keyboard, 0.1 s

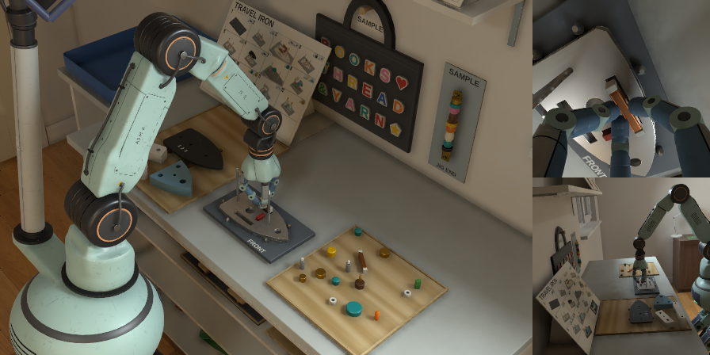R -8 1214 1435, 0 100 -1, 96 0 -27, 8, tips 0 -10 145, 14 8 147, -8 3 144. Base. Camera 1261, 0 62 78, 100 0 0

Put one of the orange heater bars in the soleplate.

> f1 x8
